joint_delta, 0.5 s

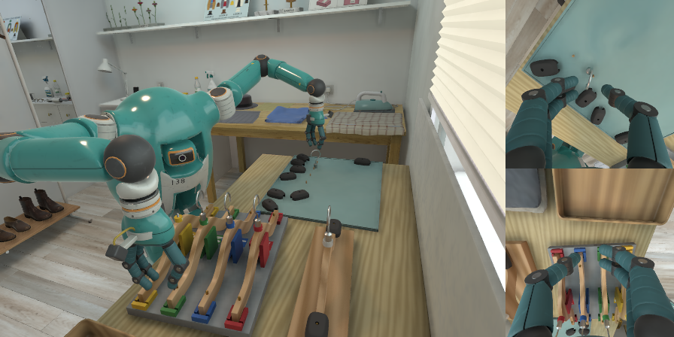R joints 105 74 -74 79 -80 93 0, 569 -345 174, 0 1 -100, -88 -47 0, 27, tips 0 -22 146, 12 21 147, -12 22 147. L joints 98 128 -93 115 -76 73 -18, 307 539 120, 0 1 -100, 91 -41 0, 34, tips 0 26 146, 12 -25 147, -12 -25 147. Torso joints 424. Base. Camera 1004 -513 563, -66 63 -40, 71 70 -7

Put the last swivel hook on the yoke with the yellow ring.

R500500500500500500500501t500500500i500500500m500500500 L496472429502467426515489t500493498i500506499m500506499 B500500500
